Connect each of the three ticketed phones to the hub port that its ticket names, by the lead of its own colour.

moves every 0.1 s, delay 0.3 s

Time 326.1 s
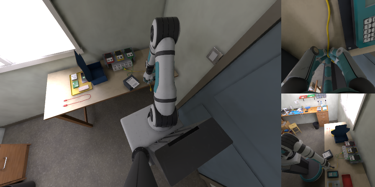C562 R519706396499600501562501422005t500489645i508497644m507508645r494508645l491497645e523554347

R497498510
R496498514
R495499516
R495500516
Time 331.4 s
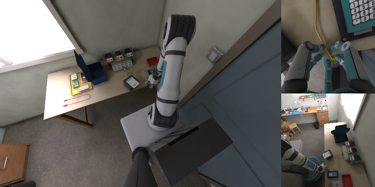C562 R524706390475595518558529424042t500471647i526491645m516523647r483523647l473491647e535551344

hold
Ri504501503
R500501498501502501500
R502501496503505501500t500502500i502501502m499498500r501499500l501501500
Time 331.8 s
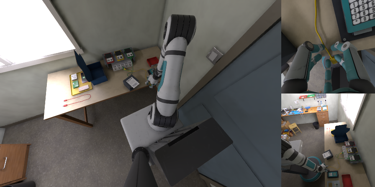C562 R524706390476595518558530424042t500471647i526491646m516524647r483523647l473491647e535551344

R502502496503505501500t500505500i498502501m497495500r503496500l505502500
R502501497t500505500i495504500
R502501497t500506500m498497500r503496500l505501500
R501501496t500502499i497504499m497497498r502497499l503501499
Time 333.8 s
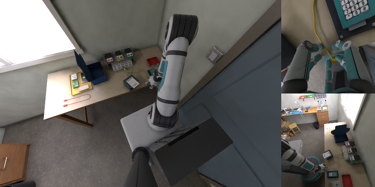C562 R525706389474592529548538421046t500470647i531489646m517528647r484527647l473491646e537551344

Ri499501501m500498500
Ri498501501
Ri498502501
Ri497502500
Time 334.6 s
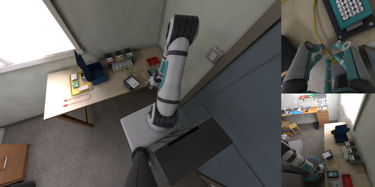C562 R525706390473590533545542421042t500471647i530490648m517523647r483524647l473491646e538551344

Ri497503499
hold
R500500498501501501500
R501500496504502503500
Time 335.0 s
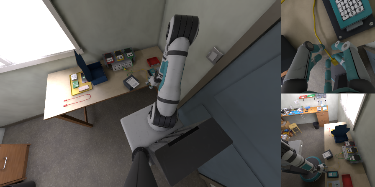C562 R525706390473590533545542421042t500471647i527490647m517523647r483523647l473491646e538551344

R502500495507503505500
R504500494508503506500
R505501495508502506500i500501500
R504501495506501505500i501501500
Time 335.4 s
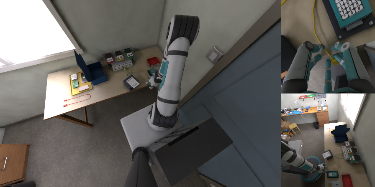C562 R525706389471588537542546422042t500471647i526492646m517523647r483523647l473491646e540552344

R503501496505501504500i501500500
Ri502501500
R500500498
Ri502500501
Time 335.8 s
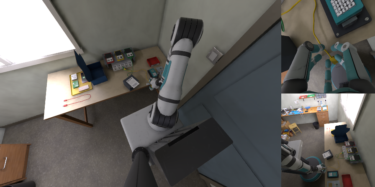C562 R526707387466582547536557426042t500471647i525492646m517523647r483523647l473491646e545555346

Ri502500501
hold
Ri502501501
hold
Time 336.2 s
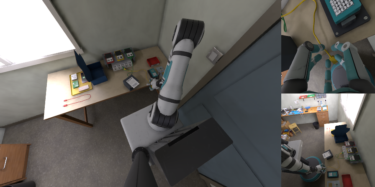C562 R527707387465580548535559427042t500471647i526492646m517523647r483523647l473491646e546555346

hold
R501501499503500503500
R501502499506499505500i503500501
R502502498506498505500
R501502499504498504500t500502500i500501500m499499500r501499500l501500500
Rt500505500i496502500m497496500r503496500l504501500
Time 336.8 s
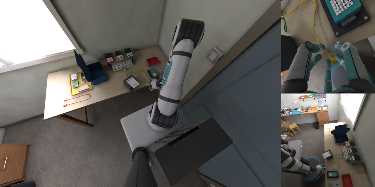C562 R527707387464579550534561428042t500471647i526491647m517523647r483523647l473491646e547556347

R500501499
R500501498t500502499i498502499m498498499r501498499l502501499
R500502498t500503498i495504497m496496497r504495497l505502497
Rt500506497i491506495m494492495r507492495l509503495
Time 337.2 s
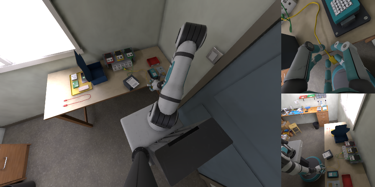C562 R527707387459574554532567433037t500474647i525490646m516521647r484522647l475492647e551560348

Rt500506497i491506495m494492495r507492495l509503496
Rt500505498i492506497m493493496r507493496l507502497
Rt500503499l504501499
R500499499
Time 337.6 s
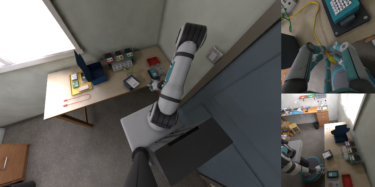C562 R527708387459574554532567433027t500479644i519491644m515516644r485516645l482494643e551560348

Rt500502500i498501500m493497498r507497498l502501500
Rt500493504i509497505m501509504r500508503l491497505
R500497499498499499500t500497504i506498505m501508504r500507503l494498505
R499495499494497497500t500500502i503499504m500507502l497499504
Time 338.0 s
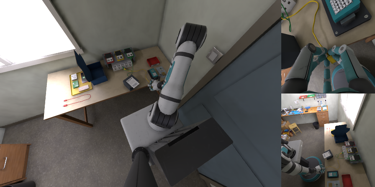C562 R527708386459574553532567433021t500483643i513496641m514512643r485513644l487496641e551560348

R498493500490495495500t500504500i501500503
R497492501489494494500t500506500i498500502l504501501
R498492501490494494500i497501501l505501500
R499492501490493494500t500501499i497501498m497498499r503497498l503501498
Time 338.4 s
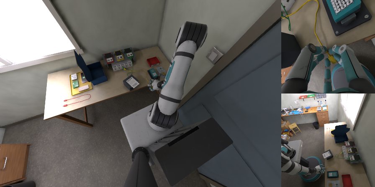C562 R527707386460578548536562430031t500481647i517495646m516520647r484520647l481494646e548556346

R500492501491492493500t500502497i494502496m494494497r506493496l506502496
R499492502492491493500t500503497i493502495m493492496r507492495l506502495
R499492501492491493500t500504498i494502497m493493496r507493496l506502497
R499492501492491493500i496501498m494495497
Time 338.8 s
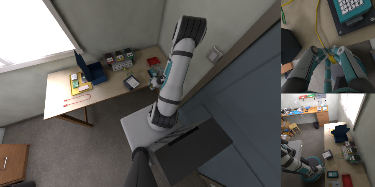C562 R526704386463588531548546426027t500485646i514496646m515520646r485519647l486495646e542550342

R499492501493491493500
R499493501493491492500l502500499
R500492502494491492500t500502499r507497498
R500491502494490492500
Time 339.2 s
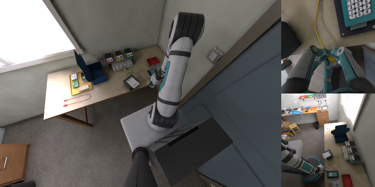C562 R526701387470594516562532429019t500488644i509498643m515514645r486513644l490497643e538547340

R499490502495489492500
R499490502497489492500
R499489502498489492500m493497498
R500488503499489493500
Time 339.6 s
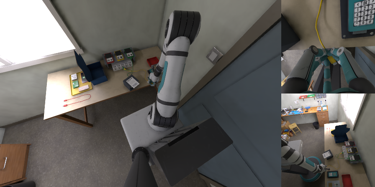C562 R526698388479598504575518436018t500488644i509498643m515514645r486513645l490497643e533546339

R500487505500488493500
R499487504500488494500i497500499l503500499
R499488504501488494500
R499488504502488494500r507497497
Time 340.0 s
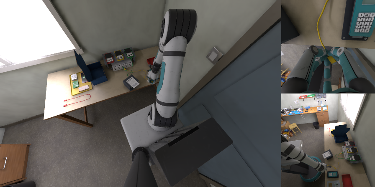C562 R526693389490600499586508449018t500488644i509498643m515514645r486513645l490497643e529544336

R499491503501492496500
Rm493497497
R501498500500499500500
hold
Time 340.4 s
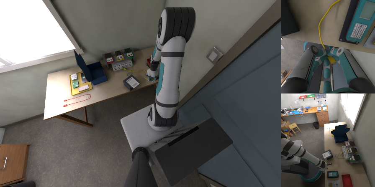C562 R526688391499600500594501465018t500488644i509498643m515513645r486513645l491497643e527542334

hold
R500500499
hold
hold
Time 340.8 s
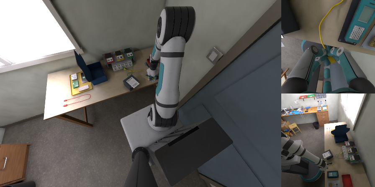C562 R526688392500600500594500467018t500488644i509498643m515513645r486513645l491497643e527541333

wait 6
R499489505500497500500
R497478511500494500500
R494469516500491500500
R493464518500488500500
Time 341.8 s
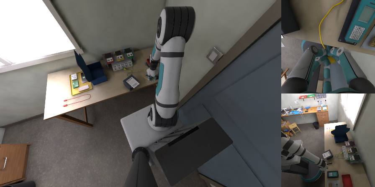C562 R525688392500600499595500467018t500488644i509498643m515513645r486513645l491497643e527541333

R493459521500487500500
R493458522500487500500
R492458522500487500500
R492459521500488500500
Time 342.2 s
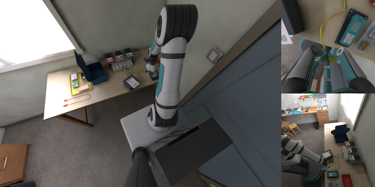C562 R523674399500600500598500482018t500488644i509498643m515513645r486513645l491497643e526538328

R491458521501488500500
R490457519501488500500
R488457517502488500500
R487457515502489500500
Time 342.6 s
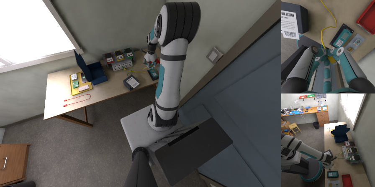C562 R519656409500600500600500501018t500488644i509498643m515513645r486513645l491497643e525536324

R486457514502489500500t500499501i502499501m496501499r504501499l498499501
R485457513503490500500
R484456512503490500500
R484456511503490500500t500502499i498500499m495499498r506499498l501500499
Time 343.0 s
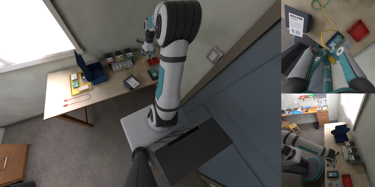C562 R514637417500600503598499518018t500488644i509498643m515513645r486513645l491497643e523535321

R484456509503490500500t500504498i495501498m493496497r508496497l504501498
R485456508504490500500
R487455505505489500500t500501500i500499500m495500499r505500499l500499500
R488454502506489500500t500499501i502499501m496501500l499499501
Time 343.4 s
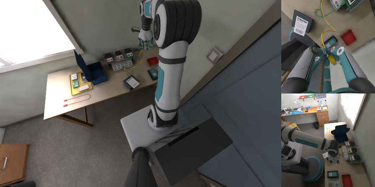C562 R507619422500600507594498533020t500487645i510497644m515514645r485514645l489497644e522534319

R489453498507489500500m496501499r504501499
R490453495508489500500
R491454493509489501500t500501499i498500499m494498498r505499498l502500499
R492458491509489501500t500504497i495501497m493496496r507496496l504501497
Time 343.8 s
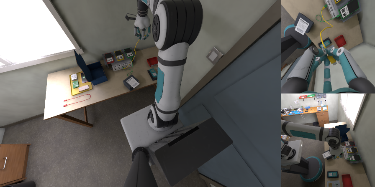C562 R500599425498599515588494547020t500487645i510498644m515515646r486513645l489497644e521532314

R494465492507491500500t500504498m493496497
R496473494505493500500t500501500i500499500m495500499r505499499l500499500
R498485498t500499501i502498502m496501500r504501500l498499502
R500494499501499501500i502498501
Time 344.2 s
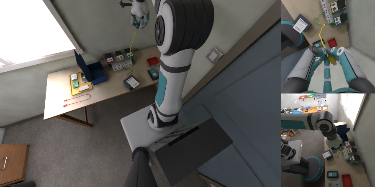C562 R496581422495596527579488560018t500488644i509498643m515514645r486513645l490497643e522529306

Rl499499501
Rt500501499i498500499m495498498r506498498l502500499
Rt500504498i495501497m493496496r507495496l505501497
hold
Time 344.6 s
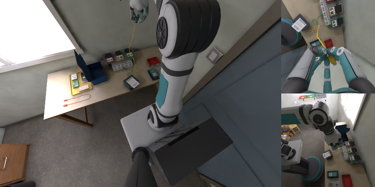C562 R495575422493595530576486563020t500487645i511497644m515515646r485514646l488497645e522528304

Rt500501500i500499500m495500499r505499498l500499500
Rt500499500i502499501m496501500r504501499l498499501
R502499499t500499500
hold
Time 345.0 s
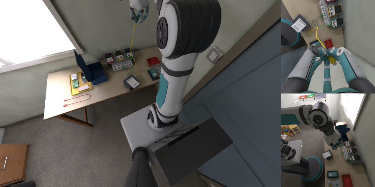C562 R495575422493595530576486563018t500488645i509498643m515513645r486513645l490497643e522528304

R502499499t500502499i498500500m495499498r506498498l502500499
Rt500504498i495501498m493496497r508496497l505501498
hold
Rt500501500i500499500m495500499r505500499l500499500
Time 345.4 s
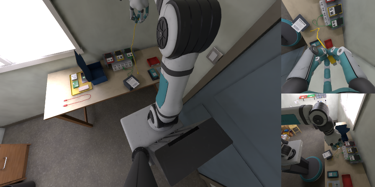C562 R495575422493595530576486563020t500487645i511497644m515515646r485514646l489497644e522528304

Rt500499501i502498501m496501499r504501499l498499501
Rt500499500
hold
Rt500502499i498500499m494499498r506498498l502500499
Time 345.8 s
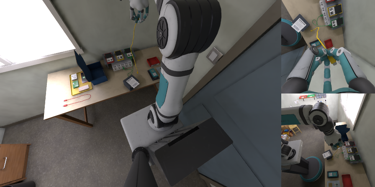C562 R495575422493595530576486563019t500488645i509498644m515514646r486513646l490497644e522528304

Rt500504498i495501497m493496496r507495496l505501497
hold
Rt500501500i500499500m495500499r505499499l500499500
Rt500499500i502499501m496501500r504501499l498499501
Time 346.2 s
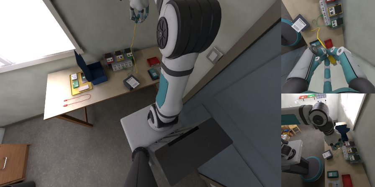C562 R495575422493595530576486563020t500487645i510497644m515515645r486514646l489497644e522528304

hold
hold
Rt500502499i499500499m495499498r506498498l501500499
Rt500504499i496501498m493496497r507496497l504501498
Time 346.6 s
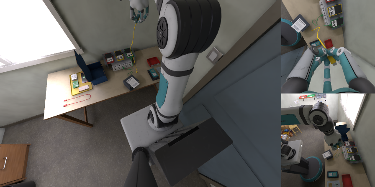C562 R495575422493595530576486563019t500487645i510498644m515514645r486513645l490497644e522528304

hold
Rt500501500i500499501m495500499r505500499l500499501
Rt500499500i502498501m496501499r504501499l499499501
hold
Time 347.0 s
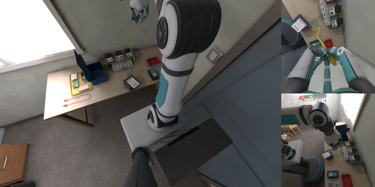C562 R495575422493595530576486563018t500488645i509498643m515514645r486513645l490497643e522528304

hold
Rt500503498i496501498m493497497r507496497l504501498
Rt500504498i495501498m493496497
hold
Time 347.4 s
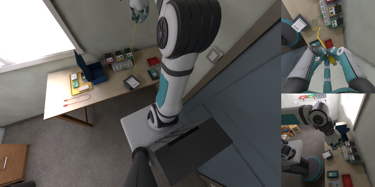C562 R495575422493595530576486563020t500487645i510497644m515515645r486514645l489497644e522528304

Rt500499501i502499502m496501500r504501500l498499501
Ri502498502
Ri502499500
Rt500502499i499500499m495499498r506498498l501500499
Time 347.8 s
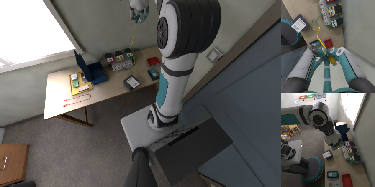C562 R495575422493595530576486563018t500488644i509498643m515513645r486513645l490498644e522528304

Rt500504498i496501497m493496496r508496496l505501497
hold
Rt500500499i500499500m495500499r505499498l500499500
Rt500499500i502498501m496501500r504501499l498499501
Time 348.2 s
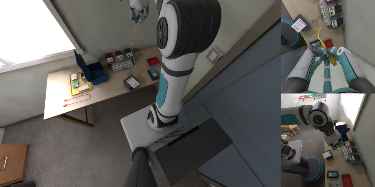C562 R495575422493595530576486563020t500487645i510498644m515514646r486514646l489497644e522528304

hold
Ri501499501l499499501
Rt500503499i496501499m493497497r507496497l504500499
Rt500504498i495501498m493496496r507495496l504501498
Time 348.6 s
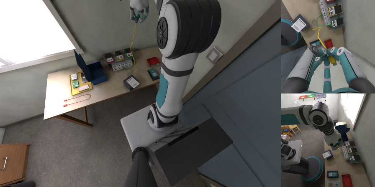C562 R495575422493595530576486563020t500487645i510497644m515514646r486514646l489497644e522528304

R500499498500499500500
R496497495501495498500t500499500i502499501m496501499r504501499l498499501
R492495492501490497500
R487492490501486497500
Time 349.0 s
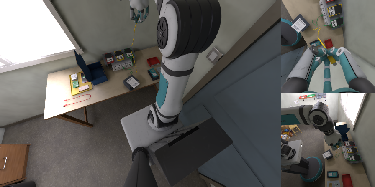C562 R495575422493595530576486563018t500488645i509498644m515513645r486513645l490497644e522528304

R484491488501483496500t500501500i500499500r505500499l500499500
R481490486502479495500t500504498i496501497m493496497r507496496l504501497
R480490485503477495500
R479490484503477495500t500503499i497500499m493497498r507497498l503501499
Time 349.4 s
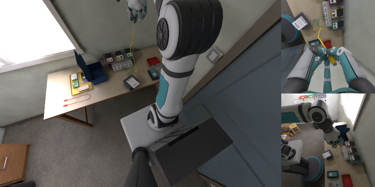C562 R490573419492595530564482574020t500486645i510497644m515514645r486514646l489497644e522528302

R479490484503477495500t500499501i502498502m496501500r504501500l498499502
R479492484503477495500
R480494483502477495500m496501499l499499501
R480495483502477495500i500499500r505499499l500499500
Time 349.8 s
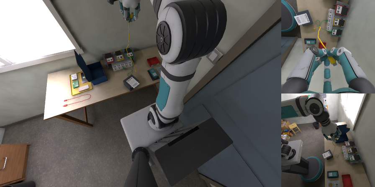C562 R481569413490595531535474590018t500488645i509498643m515513645r486513645l490498643e522527298

R480496483502477495500t500504497i495501497m493497496r508496496l505501497
R481497483501477495500t500504498
R481498483501477495500t500503498i497501498m494497497r507497497l503500498
R481498484502478495500t500499501i502499501m496501500r504501499l498499501
